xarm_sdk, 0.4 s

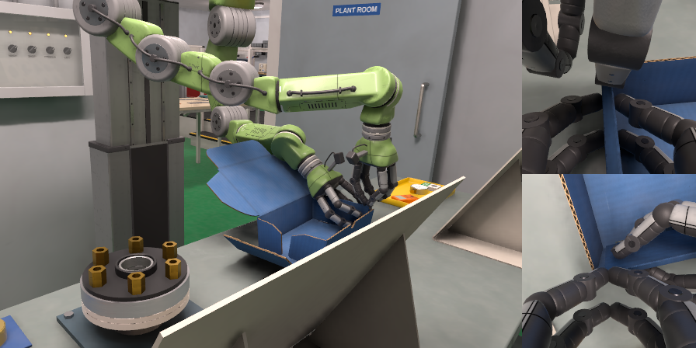R 618 135 971, -1 17 -98, -99 14 4, 0, tips 18 -6 146, 18 6 146, -18 7 146, -18 -6 146. L 587 123 918, 82 2 -57, -2 -100 -7, 6, tips 19 10 144, 18 -12 145, -18 -8 144, -18 14 145. Base. Camera 999 -721 1269, -62 74 -27, 76 65 5
right.set_servo_cartesian([617.7, 135.2, 970.8, 177.9, 9.8, -98.4])
right.set_gripper_position(0)
right.move_thumb(18.1, -6.1, 146.5)
right.move_index(18.4, 6.2, 146.4)
right.move_middle(-18.4, 7.0, 146.2)
right.move_ring(-18.4, -5.7, 146.2)
left.set_servo_cartesian([587.2, 123.2, 918.3, -173.1, -54.9, -6.8])
left.set_gripper_position(40)
left.move_thumb(18.7, 10.2, 144.4)
left.move_index(18.4, -11.7, 144.7)
left.move_middle(-18.4, -8.3, 143.7)
left.move_ring(-18.4, 13.6, 145.4)
base.move(0.0, 0.0, 0.0)

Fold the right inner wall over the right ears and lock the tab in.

right.set_servo_cartesian([616.5, 135.0, 960.0, 177.9, 9.8, -98.4])
right.set_gripper_position(4)
right.move_thumb(18.1, -3.1, 144.5)
right.move_index(18.4, 1.5, 144.9)
right.move_middle(-18.4, 2.9, 144.4)
right.move_ring(-18.4, -1.7, 144.3)
left.set_servo_cartesian([587.1, 123.5, 917.2, -172.4, -56.1, -7.3])
left.set_gripper_position(4)
left.move_thumb(18.8, 8.3, 143.4)
left.move_index(18.4, -5.7, 142.3)
left.move_middle(-18.4, -5.8, 142.9)
left.move_ring(-18.4, 4.7, 142.2)
